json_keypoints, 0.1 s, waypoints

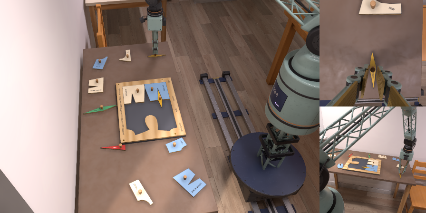R 684 -513 59, 0 0 -100, -17 -99 0, 21. Camera 879 925 1123, -10 -67 -74, -99 15 0
{"arm": {"points": [684.5, -513.3, 179.1, 687.8, -493.2, 59.1, 680.9, -533.6, 59.1]}}

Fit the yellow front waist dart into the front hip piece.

{"arm": {"points": [685.0, -513.7, 174.1, 690.2, -485.9, 54.2, 680.7, -541.1, 54.1]}}
